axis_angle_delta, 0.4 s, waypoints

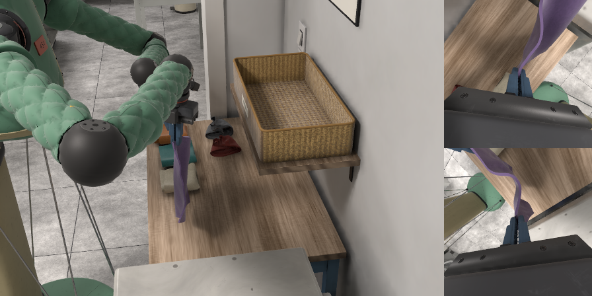R 507 -232 1109, -7 5 -100, 90 -42 -9, 4. L 508 -62 1035, 36 -37 -86, -87 -45 -17, 3. Base. Camera 495 -1550 1871, 9 85 -52, 99 -12 -3

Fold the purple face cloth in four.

right position: -1.3 -1.9 -1.7; rotation: 0.32 -0.23 0.92 10.0; gripper: 0.0
left position: -1.3 -0.6 0.6; rotation: 0.55 0.45 -0.71 12.1; gripper: 0.5
